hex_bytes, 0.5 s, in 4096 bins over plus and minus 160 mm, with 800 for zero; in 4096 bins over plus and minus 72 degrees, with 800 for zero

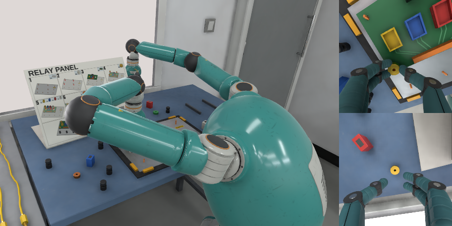R -150 559 1292, -1 100 -1, -88 -1 -47, 30, tips 0 -24 145, 12 23 146, -12 23 147. L -95 578 850, -1 100 0, 100 1 10, 13, tips 0 15 145, 12 -15 146, -12 -16 146. Base. Camera 623, 4 46 89, 100 -8 0

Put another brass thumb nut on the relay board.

800800800800800800C358008008008008008008008008007E37F08017FE805E94FF7800800800800800800800800800800800800
